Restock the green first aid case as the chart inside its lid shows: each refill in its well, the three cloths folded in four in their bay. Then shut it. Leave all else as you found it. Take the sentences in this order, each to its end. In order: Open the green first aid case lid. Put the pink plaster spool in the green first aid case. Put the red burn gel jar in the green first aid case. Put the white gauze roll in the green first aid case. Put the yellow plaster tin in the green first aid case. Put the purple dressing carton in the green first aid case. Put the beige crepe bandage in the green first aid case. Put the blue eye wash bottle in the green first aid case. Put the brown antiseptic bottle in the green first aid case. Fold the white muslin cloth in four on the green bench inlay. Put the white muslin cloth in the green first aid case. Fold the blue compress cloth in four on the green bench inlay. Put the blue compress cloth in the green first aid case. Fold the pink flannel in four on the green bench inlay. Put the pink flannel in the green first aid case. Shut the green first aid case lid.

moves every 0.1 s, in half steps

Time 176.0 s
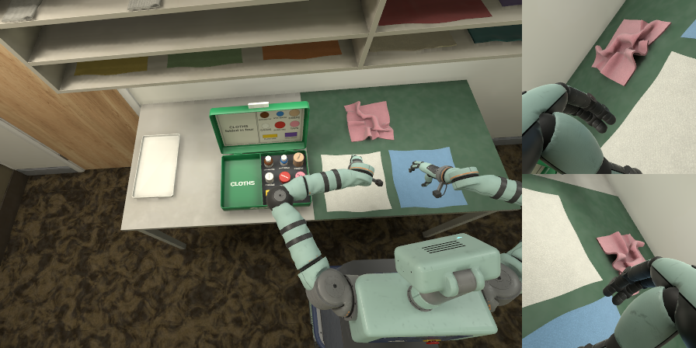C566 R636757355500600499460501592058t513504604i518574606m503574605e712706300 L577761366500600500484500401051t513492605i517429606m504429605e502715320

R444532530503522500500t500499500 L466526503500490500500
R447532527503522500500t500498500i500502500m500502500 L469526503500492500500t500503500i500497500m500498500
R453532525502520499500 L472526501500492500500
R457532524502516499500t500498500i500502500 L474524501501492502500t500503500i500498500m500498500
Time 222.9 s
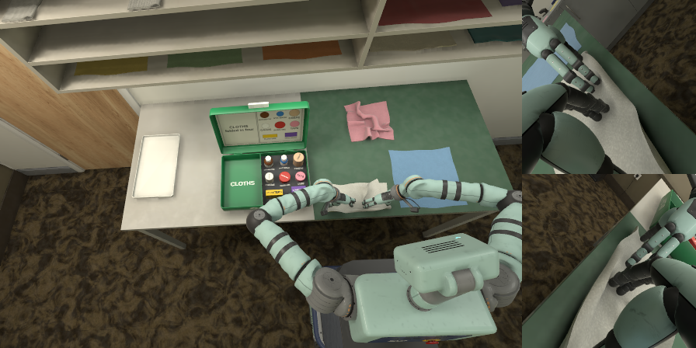C566 R607795338500600499400500497081t512489603i518589604m503590605e695728317 L569795339500600500400500496081t513511603i518411604m504410605e484733306

R500484497 L500484497
R499474498 L502474499
R500466500 L502466499
R500462506502504499500 L500462500500498500500m500500499
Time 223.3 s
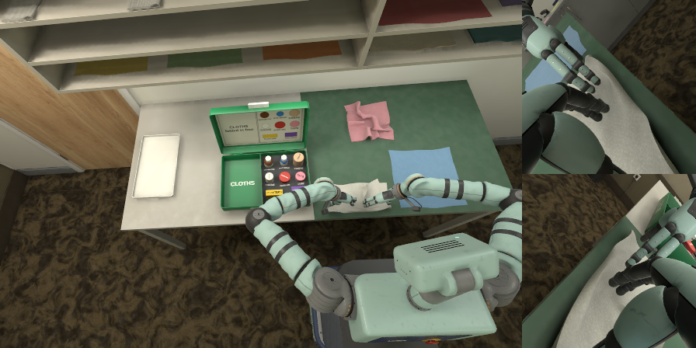C566 R607790338500600499400500497081t512490603i518589604m504590605e696726317 L569791339500600500400500496081t513511603i518411604m504410606e483730307

R498458513502508499500 L500460500500492500500
R495454522500514500500 L504456502500486500500
R496452535500520500500 L505452503500480500500
R497450545500524500500 L507448505500474500500
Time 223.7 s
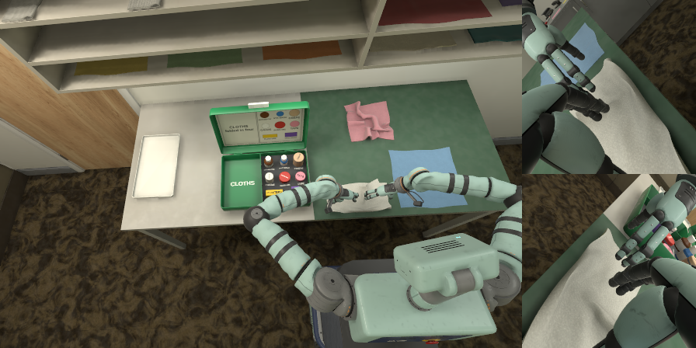C566 R607781344500600500400500507081t512490603i518589604m504590605e695720318 L570781340500600500401500486081t513511603i518411604m504410605e482724306

R495448552501528502500 L507448505500472500500
R494456545501526502500 L505456503500474500500
R495466534500520500500 L504468502500480500500
R497480518500512500500 L501482502500490500500
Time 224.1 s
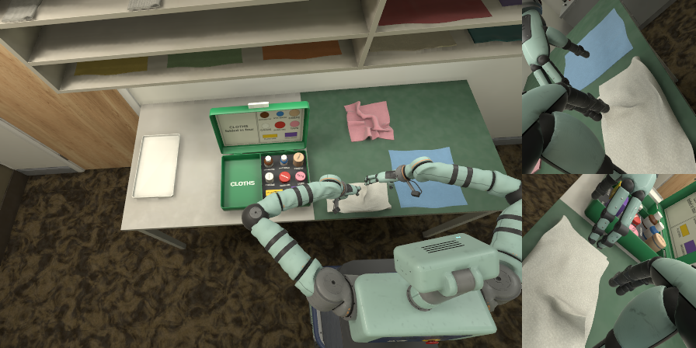C566 R605772354500600499403500526081t512490603i518589604m504590605e693714319 L571772341500600500406500467081t513511603i518411604m504410605e482717306

L502492499
hold
hold
R492508499500494500500 L512508492502506499500
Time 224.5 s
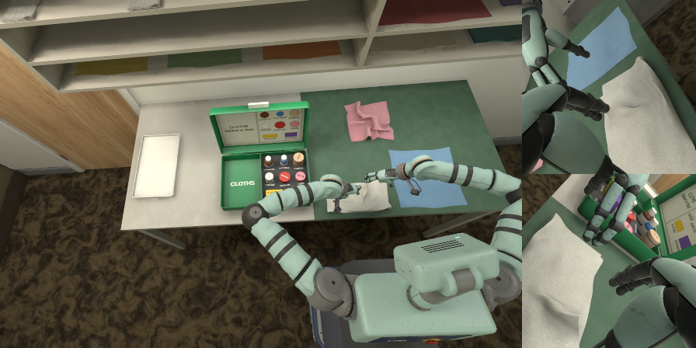C566 R605772355500600500404500527081t512490603i518589604m504590605e693714319 L571772341500600500406500467081t513511603i518411604m504410605e482717307

R480518501501486502500 L524518488502512499500
R469530503501480502500 L537530484499518498500
R463538503501478502500 L545536482499524498500e535530528
R463538503501478502500 L544538481502524499500e535530525
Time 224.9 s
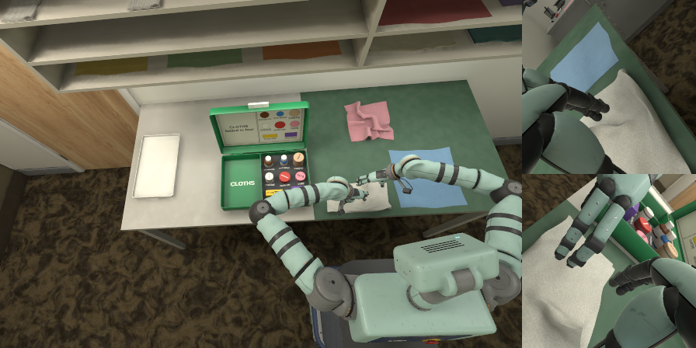C566 R598779356499600500401499512081t512490603i518589604m504590605e687720323 L580779338501600500402501481081t513511603i518411604m504410605e487722311

R466534500501480502500 L540536482502520499500
R472532501501484502500 L532532485502516499500
R479530500501488502500 L526528491502512499500
R483526499500492500500 L519528494499508498500
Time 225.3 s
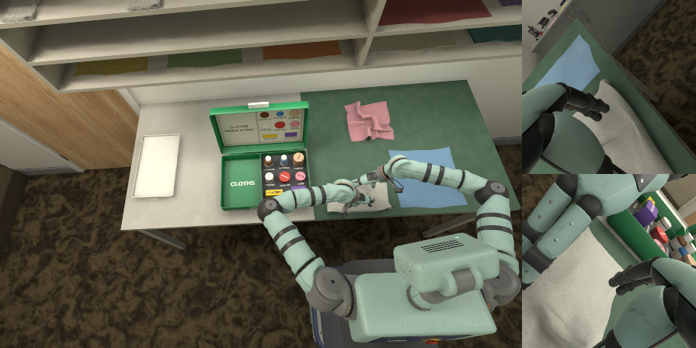C566 R592787357498600500400498500081t512490603i518589604m504590605e679728325 L586787336502600500400502493081t513511603i518411604m504410605e494729315

R487526498500494500500 L514526498500506500500
R489524496 L511524498
R492520497503498500500 L510522497502502499500
R492520497 L507518496502502499500
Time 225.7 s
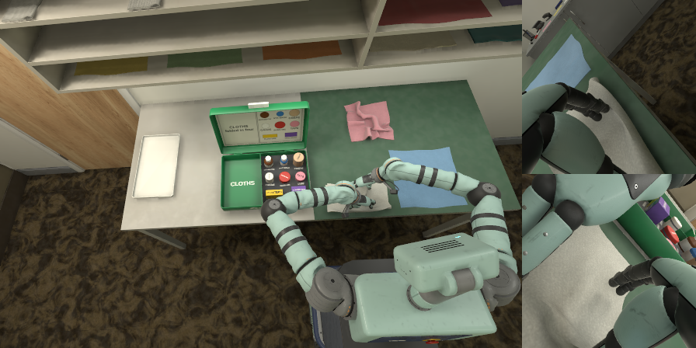C566 R590793357498600500400498497081t512490603i518589604m504590605e676732326 L589793336502600500400502496081t513511603i518411604m504410605e497733316

R493518498500498500500 L506516498500502500500
R496512498 L504512499
R500506497 L502506499
L500502497
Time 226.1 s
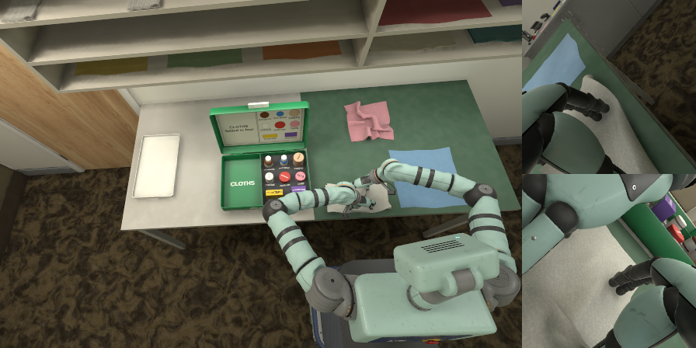C566 R589795357498600500400498497081t512489603i518589604m504590605e675735326 L590796336502600500400502496081t513511603i518411604m504410605e498736316

Lt499500500
hold
Lm500500501
Rt501502501i500493501m500497500 Lt500497501i500503501m500504501
Rt500508501i500487501m500491500 Lt500491501i500508501m500509500
Rt500512501i500485501m500488500 Lt500488501i500511501m500512500
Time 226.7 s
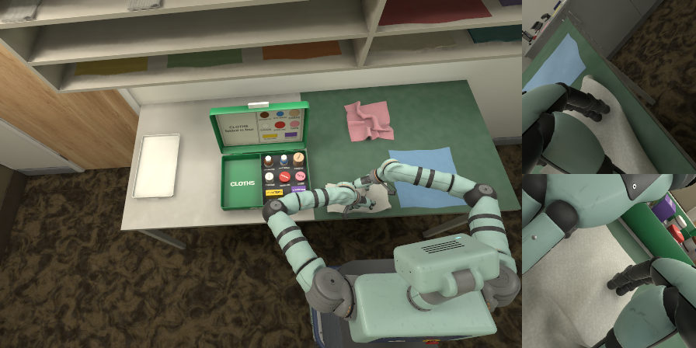C566 R589795357498600500400498497081t512490603i518582605m504588605e675735326 L590796336502600500400502496081t513510603i518414605m504412605e498736316

Rt500513501i500494500m500487500 Lt500488501i500512500m500512500
Ri500496500m500488500 Lt500489501i500503500m500507501
Rm500494500 Lt500486501i499506500
Rt501498500i500498500m500499500 L500502500t501476500i499512500m500508500
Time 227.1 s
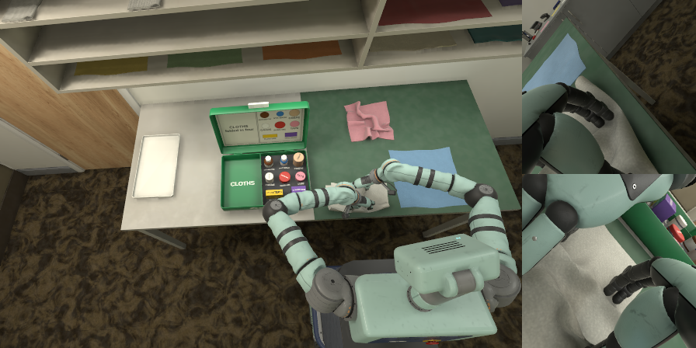C566 R589795357498600500400498497063t512499605i518574605m504575605e675735326 L590795336502600500400502496065t512500604i518424606m503421605e498736316

Rt501510501i500489500m500495500 Lt502468497i499519499m500511499
Rt502522500i499483498m500491499 Lt502470496i500516499m500512499
Rt502530498i499480497m500489499 Lt502476495i500512498m500511499
Rt502528497i499486497m500491499 Lt501490497i500507498m500510499
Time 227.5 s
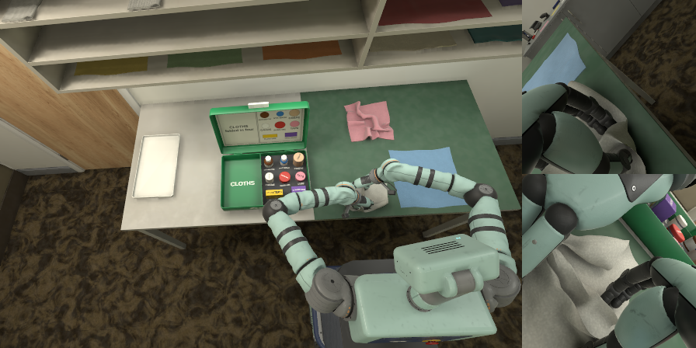C566 R589795357499600500400499497041t512509606i517558604m504567604e675734326 L590795336502600500400502496021t514471602i517442605m504434604e498736316

R499504498t502519497i500492499m500493500 Lt500500501i500505499m500508499
Rt501511497i500493500m500490500 Lt499505502i500501500m500505500
Rt500502499i500496501 Lt499506502
Rt500498500m500493500 Li501499501m500502501
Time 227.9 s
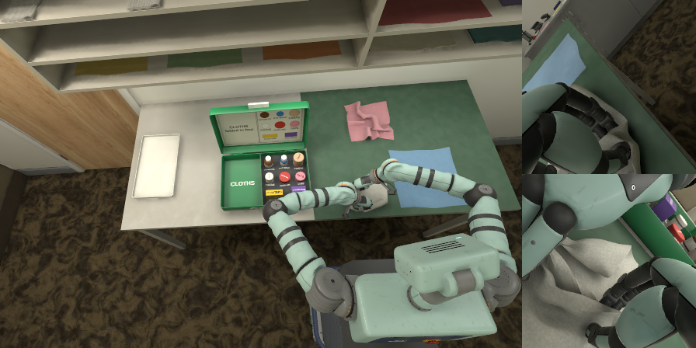C566 R589795357498600500400498497015t513526603i517549603m504557604e674735326 L590796336502600500400502496016t513471602i517445604m504440604e498736316

Ri500499501 Lt500505502
Rt500496501m500497501 Lt500505502i500499501
hold
Ri501500501 Lm500502500
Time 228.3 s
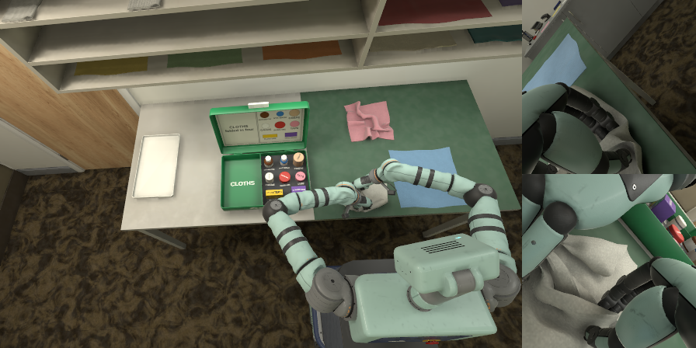C566 R589795357498600500400498497015t513523603i517548604m504553605e674735326 L590795336502600500400502496018t513473603i517444605m504441605e498736316

Rm500498500
hold
Rm500498500
hold
Rt499498501
hold
Re497496503
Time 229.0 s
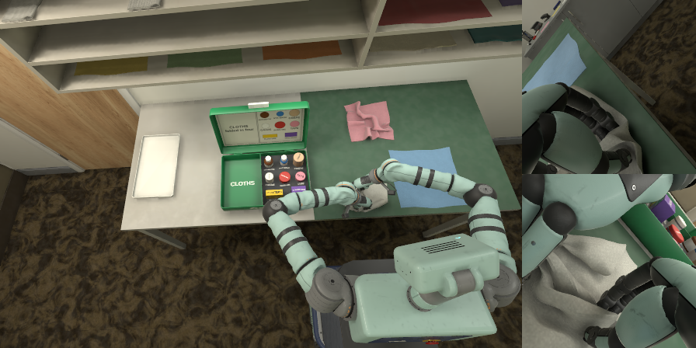C566 R589795357498600500400498497014t513523604i518547605m504552605e674735326 L590795336502600500400502496017t513473603i517444605m504443605e498736316

Ri500499500m500498500 L499500498
R502500499i500500501m500499500 Lt500505501
Rt500492501i500509502m500507501 Lt500510501i501493501m500494501
Rt500485501i500521502m500517501 Lt500518501i501485501m500486501
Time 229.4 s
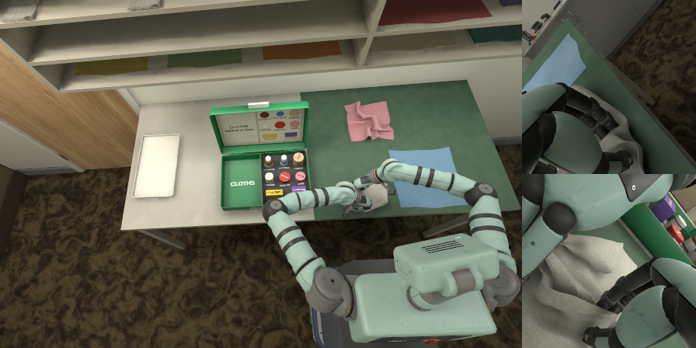C566 R589795357498600500400498497019t513521604i518550606m504554605e674734326 L590795336502600500400502496023t513477604i518442605m504440605e498736316

Rt500481500i500526500m500523500 Lt500522501i500482500m500483500
Rt500483499i500525498m500520499 Lt500520500i500484499m500485499
R502502499t500487499i500520497m500516498 Lt500517499i500489499m500490499
Rt500490499i500509498m500510498 Lt500514499i500497500m500497500
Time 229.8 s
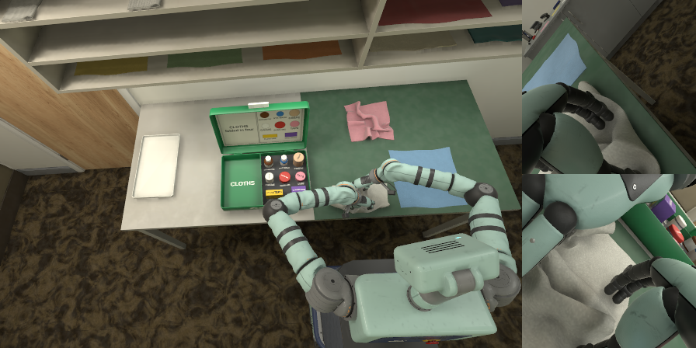C566 R589795357498600500400498497061t513504604i518578604m504578605e674734326 L590795336502600500400502496060t513496604i518423605m503423605e498735316

Rt500491499i500501500m500504499 Lt500511499
Rt500491499i500499501m500500501 Lt500511499i500499500m500499500
Rm500498501 Lm500499500
Rt500493500i500503501m500501501 Lt500507499i500496500m500496500
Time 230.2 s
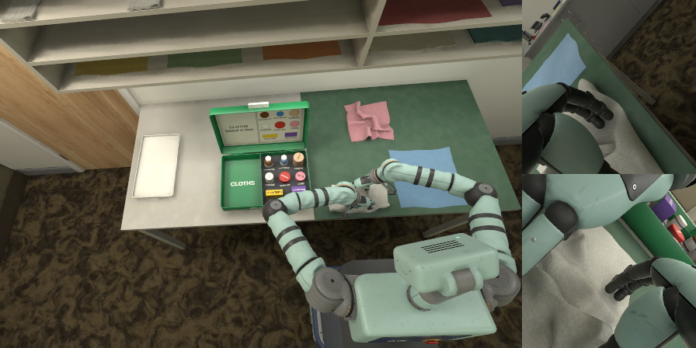C566 R589795357498600500400498497072t513495603i518578605m504580605e674734326 L590795336502600500400502496072t513507603i518422605m503422605e498736316

Lm500495500
Rm500501501 Lt500501500m500495501
Rt499500500 Lt500499501m500496501
Rt500499500i500502500m500504501 Lt500500501i500497500m500494501
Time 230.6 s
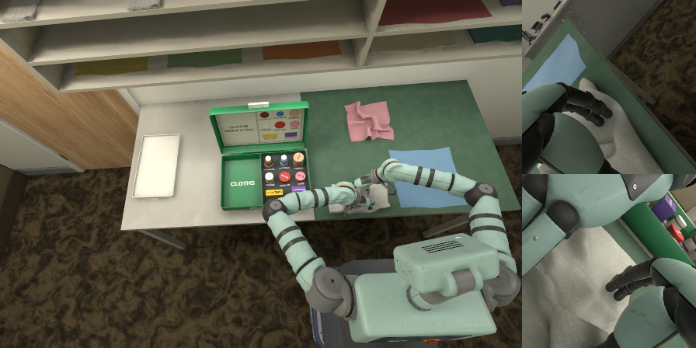C566 R589795357498600500400498497077t513492604i518581605m503581605e675734326 L589795336502600500400502496077t513509603i518419605m503419605e498736316

Rt499500500 Lt500498501m500494500
Rt500498500i500504500m500508500 Lt501500500i500495500m500492500
Ri500504500m500508500 Lm500493499
Rm500508500 Lm500494499
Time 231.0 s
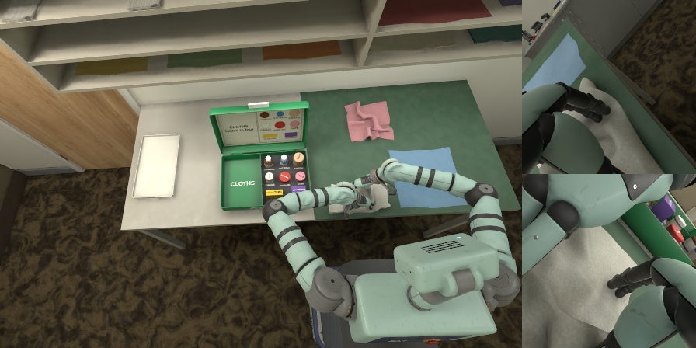C566 R589795357498600500400498497081t512490603i518587605m503587606e675734326 L590795336502600500400502496081t513509604i518413605m503411605e498736316

hold
Rt500497499i500503499m500507499 Lt501502499i500497499m500497500
Rm500506499 Lm500501500
Lt500503499
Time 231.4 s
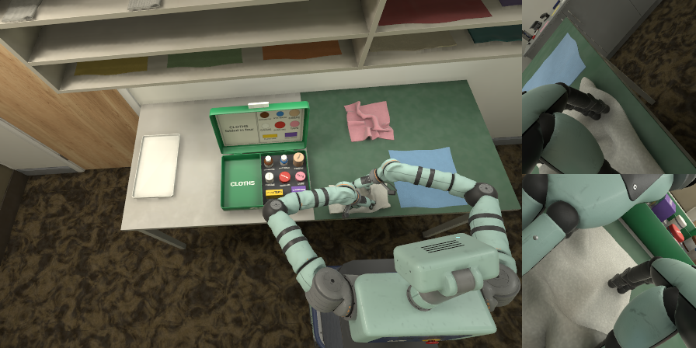C566 R589795357498600500400498497081t512488603i518588605m503594605e675734326 L590796336502600500400502496081t513510603i518411604m503408605e498736316

Rt501499499 Lt500502499
Rm500500499 Lm500502501
Rm500499500
Rt500501500m500498500 Lt500499500
Rt500501501m500496501 Lt500499501
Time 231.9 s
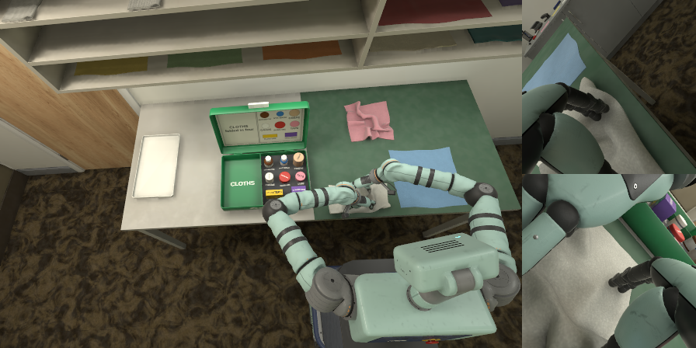C566 R589796357498600500400498497081t513488602i518589604m503594604e675734326 L590796336502600500400502496081t513511602i518411604m503409605e498736316

Rm500496501 Lm500502501
Rt500501501m500496501
Rm500496501 Lm500503500
hold
Rt500501500
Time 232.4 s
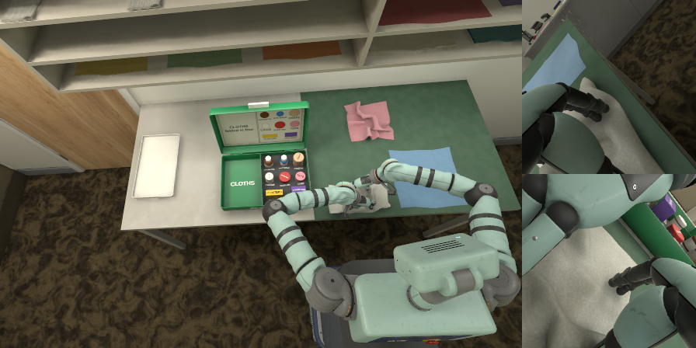C566 R589795357498600500400498497081t513489603i518589604m503590605e675734326 L590795336502600500400502496081t513511603i518411604m503411605e498736316

hold
Rm500497500 Lm501501500
hold
Rt499501500
hold
Lm500500501
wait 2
Rm500499501
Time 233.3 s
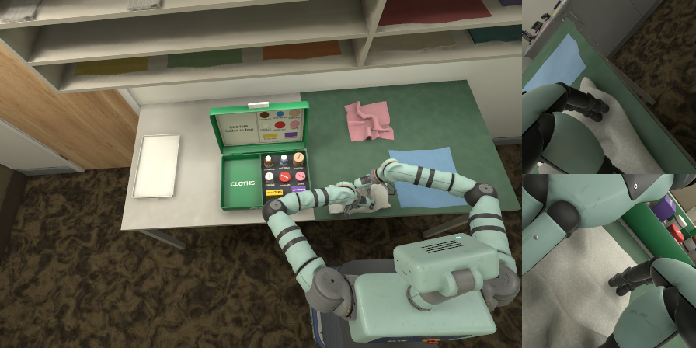C566 R589795357498600500400498497081t513491603i518589604m503589605e675734326 L589795336502600500400502496081t513510603i518411604m504411606e498736316

Rt501501500
hold
Rt501500500 Lm500499500
Rt500499500m500499500 Lt499500499
hold
Rt500499500 Lm500499499
Lt500500501
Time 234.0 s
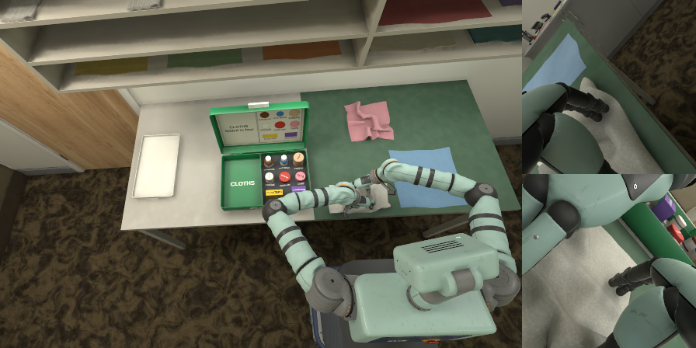C566 R589795357498600500400498497081t513490603i518589604m503589605e675734326 L589795336502600500400502496081t512510603i518411604m504411605e498736316

hold
Rm500500501 Lt501500501
hold
hold
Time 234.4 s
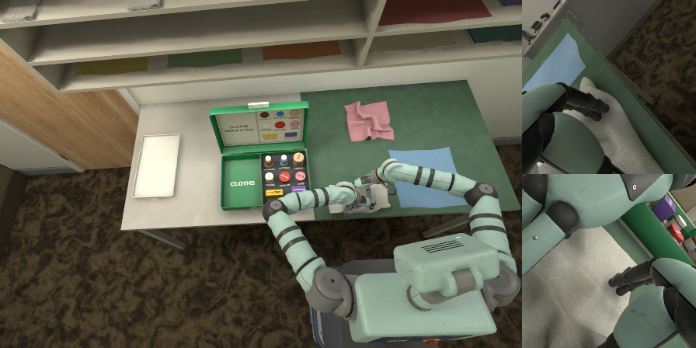C566 R589795357498600500400498497081t513490603i518589604m503589606e675734326 L590796336502600500400502496081t512510603i518411604m504410605e498736316

Rm500500499
Lt501501500
hold
Lm500500501
Rm500500501
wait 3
Lt500501500
hold
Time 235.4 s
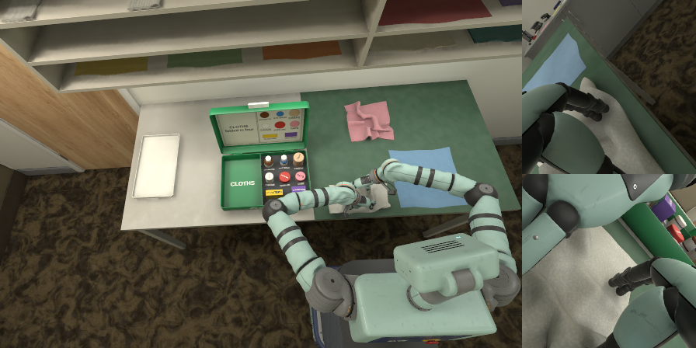C566 R589795357498600500400498497081t513490603i518589604m503589605e675734326 L590795336502600500400502496081t513511603i518411604m504410606e498736316

Lm499500500
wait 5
Rm500501500
hold
Lt500499500m500500499
hold
hold
Rm500501499
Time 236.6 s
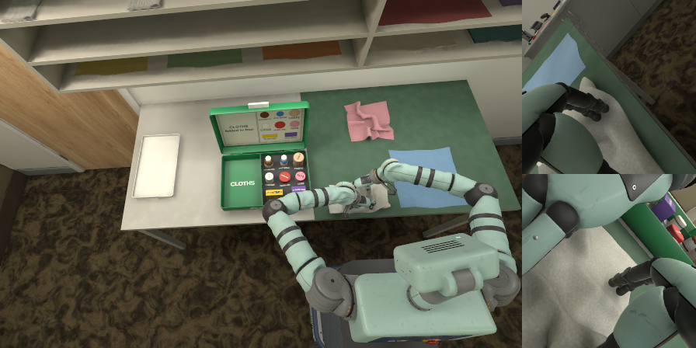C566 R589795357498600500400498497081t513490603i518589604m503590605e675734326 L589796336502600500400502496081t513511603i518411604m503410605e498736316

hold
Lm500500501
Lt500498500
hold
Rm500500501 Lt500498500
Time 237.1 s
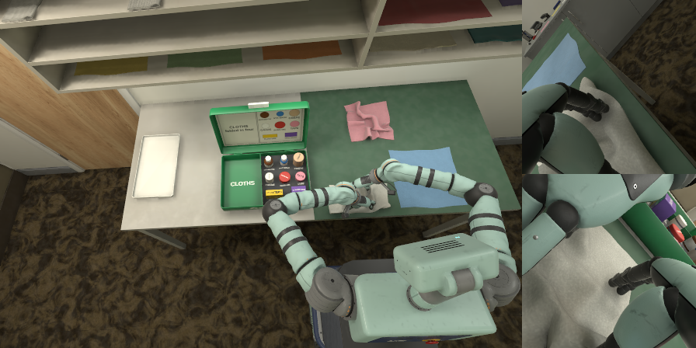C566 R589795357498600500400498497081t513489603i518589604m503590605e675734326 L589795336502600500400502496081t513510603i518411604m503410605e498736316

Lt500499501
Rt499500500 Lt500501500
Lt500501500
Rm500499500
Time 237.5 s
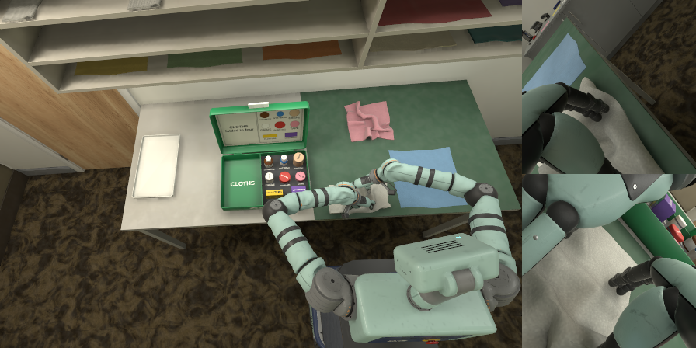C566 R589795357498600500400498497081t512489603i518589604m503590605e675734326 L590795336502600500400502496081t513510603i518411604m503410605e498736316

hold
Lt500501500m501500500
Rt501500500
Lt500501499
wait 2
Lt500500501
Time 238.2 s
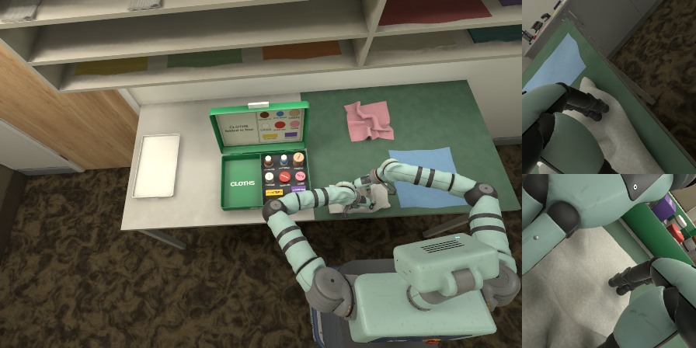C566 R589795357498600500400498497081t513489603i518589604m503590605e675734326 L589796336502600500400502496081t513511602i518411604m504410605e498736316

hold
Rt500501500 Lm500501500
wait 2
Rt500501500
Rt500501500
Rt500502500
Rt500502500
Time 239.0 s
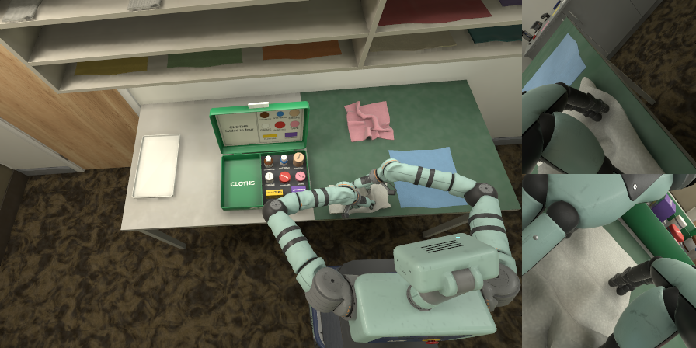C566 R589795357498600500400498497081t513493603i518589604m503590605e675734326 L590795336502600500400502496081t513511603i518411604m504411605e498736316

Rt500503500m500499501
Lm499500500
Rt500499501
Rt500497501
R500494497 Lm500500501
R502488499t500498499
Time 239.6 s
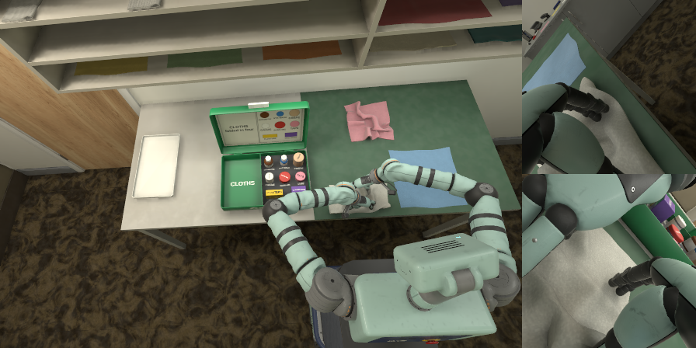C566 R589795357498600500400498497081t513490603i518589604m503589606e675734326 L589795336502600500400502496081t513511603i518411604m503410605e498736316

R502482499500500497500
R502476499m500500499
R503474500
R504472502t500500501
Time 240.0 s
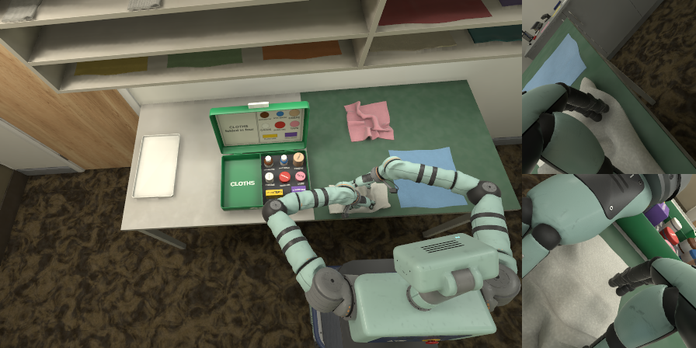C566 R589790357499600500400499497081t513489603i518589604m503589605e675731326 L589795336502600500400502496081t513510603i518411604m503410606e498736316

R505470503502502499500m500501500
R510470505500504497500 Lt501499500m500500499
R514470507500508500500
R516468510500514500500
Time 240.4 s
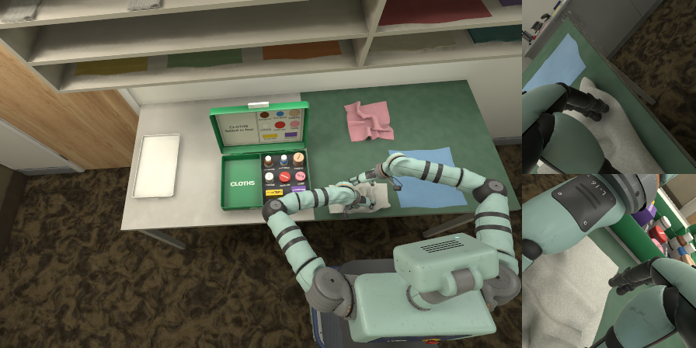C566 R592784359500600500400500502081t513489603i518589604m503590605e677726326 L589796336502600500400502496081t513510603i518411604m503410605e498736316

R519468513500518500500
R523468515500520500500 Lt501498500
R528468518500526500500
R530466519500528500500 Lt500497500
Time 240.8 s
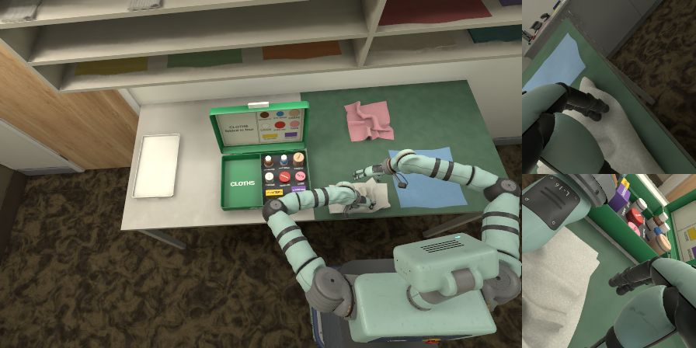C566 R597777363500600500402500520081t513489603i518589604m503590605e682721325 L589796336502600500400502496081t514509603i518411604m503410605e498736316

R532466522500530500500 Lm500500501
R534468524500532500500 Lt500497500
R528470521500528500500
R522478513500522500500 Lt500500501
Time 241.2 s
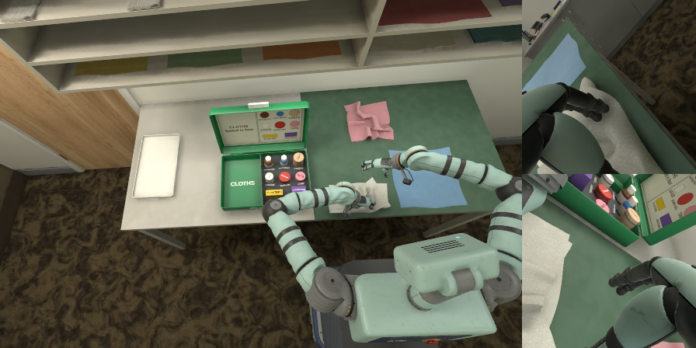C566 R604771368500600500409500541081t513489603i518589604m503590605e687714323 L590795336502600500400502496081t513506603i518411604m503410606e498736316

R512488508500512500500e503486497 Lt500503501
R504494502 Lt499504500
hold
Lt500503499
Lt500502499
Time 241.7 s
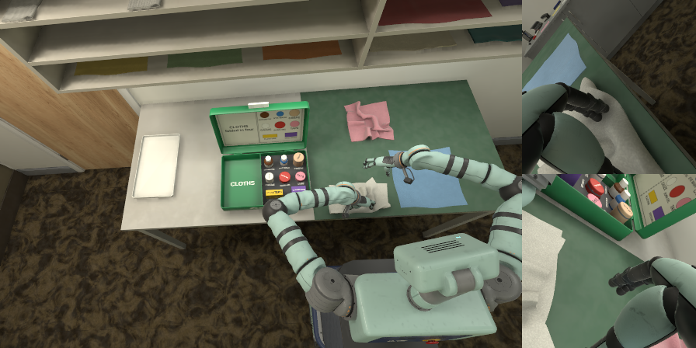C566 R605770369500600500410500544081t513489603i518589604m503590605e688712322 L590795336502600500400502496081t513510603i518411604m503410606e498736316

hold
hold
R511510488500494497500 Lm500500499
R524526479499488496500 Lt500499500
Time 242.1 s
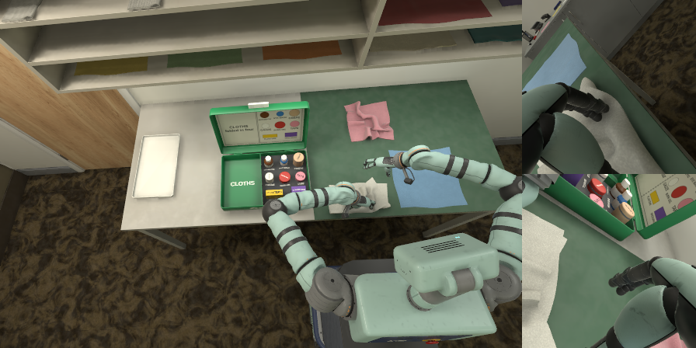C566 R606771368501600500409501542081t513489603i518589604m503590605e688712322 L589795336502600500400502496081t513511603i518411604m503410605e498736316

R536538472499482496500 Lt500499501
R542546464498478494500
R542546466498480494500
R533544471498484494500
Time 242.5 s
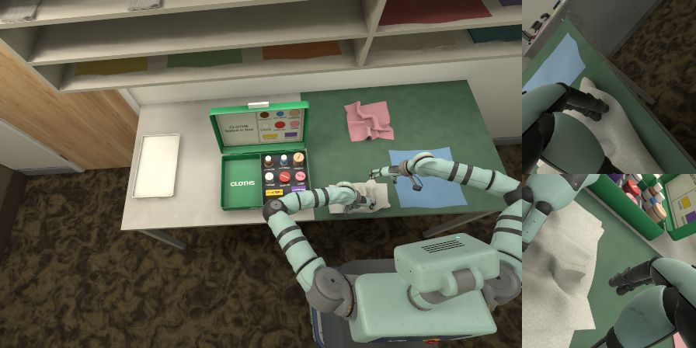C566 R615781361505600499404505528081t513489603i518589604m503590605e695718318 L590796336502600500400502496081t513511603i518411604m503410605e498736316

R524540479497488497500 Lm500500501
R515536484499494498500
R508532491499498498500
R503530495
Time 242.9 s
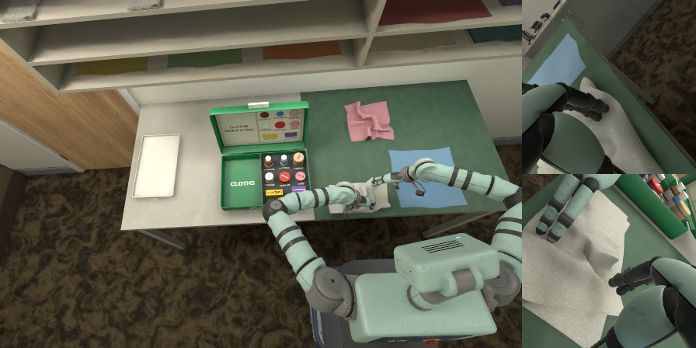C566 R619790358506600498403507523081t513489603i518589604m503590605e697723316 L590795336502600500400502496081t513511603i518411604m504410605e498736316

R503524495
R503514495
R506506492
R509500489
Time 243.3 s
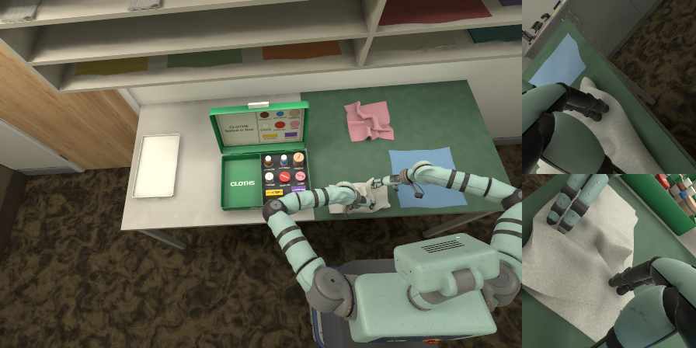C566 R620794357506600498403507522081t513489603i518589604m503591605e697725316 L590795336502600500400502496081t513511603i518411604m504410605e498736316

R515498484
R518498482m500498500
R521498479 Lt499499500
R523498478
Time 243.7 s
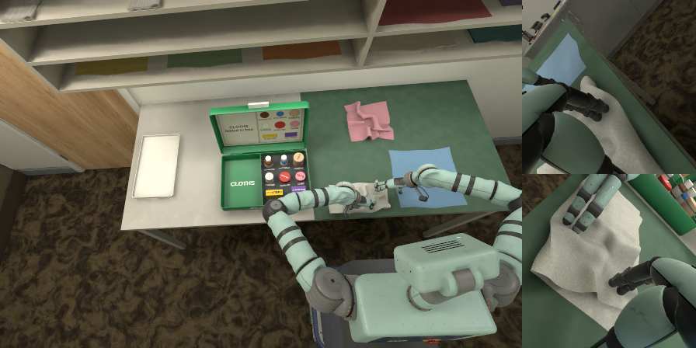C566 R624794354506600498403506523081t513489603i518589604m503590605e701724313 L590795336502600500400502496081t513511603i518411604m504410605e498736316

R521498479
R520498480m501499501
R517498483
R514498485
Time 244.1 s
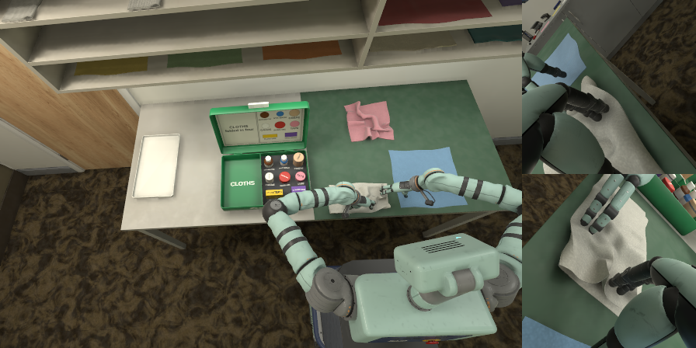C566 R628794350506600498403506523081t513489603i518589604m504590605e705723309 L590795336502600500400502496081t512510603i518411604m503410605e498736316

R509496489 Lm500500499
R505490493m500497500e500490500 Lt500499500
R500476497m500498500
R499464498m499500500
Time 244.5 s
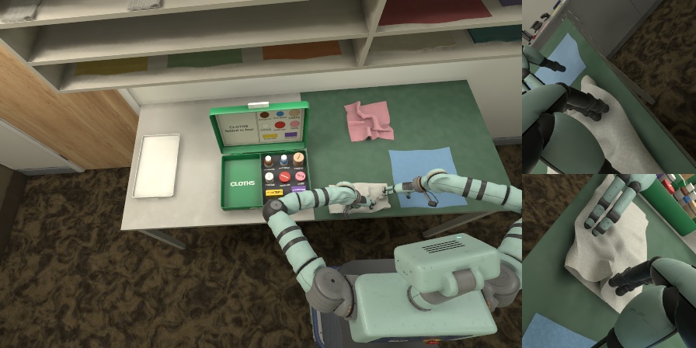C566 R630792348506600498403507523081t513489603i518589604m504588605e706720308 L590796336502600500400502496081t512510603i518411604m504410605e498736316

R496460501m500501500 Lt501498500m500500501
R491460505500502500500
R482462513501504502500 Lt501498500
R472462519501506502500 Lt501498500
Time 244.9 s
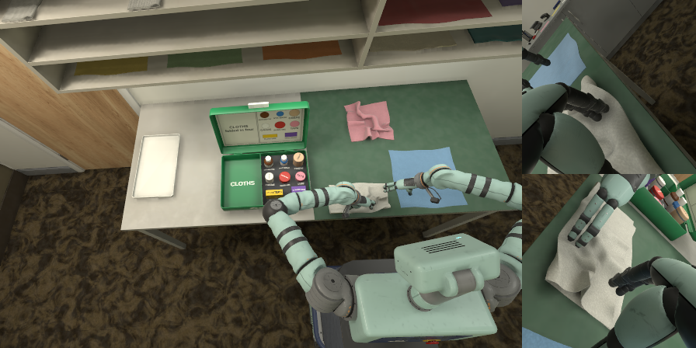C566 R628784350506600498403506524081t513489603i518589604m504589605e706717308 L590795336502600500400502496081t513508603i518411604m503410605e498736316

R463462527503508503500 Lt500498500
R453462535501510504500 Lt500498500
R444462543501512504500
R440464546502512506500
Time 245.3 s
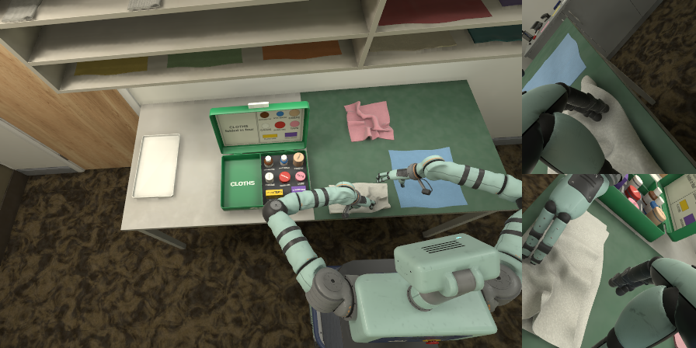C566 R618776358503600498405504531081t513489603i518589604m504589605e699715315 L590795336502600500400502496081t514507603i518411604m504410605e498736316

R447470540502510506500
R461476528504508505500
R479486513503506503500
hold
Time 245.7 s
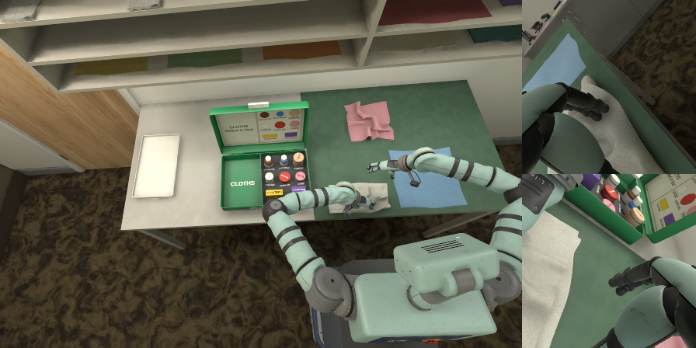C566 R609771365500600499407500537081t513489603i518589604m504589605e692714320 L589796336502600500400502496081t514506603i518411604m504410605e498736316

R499496498
hold
hold
hold
Lm500501500
hold
Lt499499500
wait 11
Lt501500500m499501500
hold
hold
hold
hold
hold
hold
Lm500500501
